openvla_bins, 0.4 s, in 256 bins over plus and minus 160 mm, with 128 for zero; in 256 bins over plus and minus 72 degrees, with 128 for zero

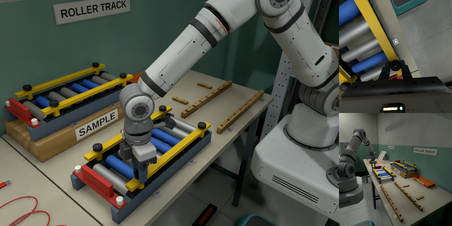R -80 166 719, -2 85 52, 50 46 -73, 28. Base. Camera 622, 2 -85 -52

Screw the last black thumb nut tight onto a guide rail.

128 128 128 129 102 112 100 128 128 128
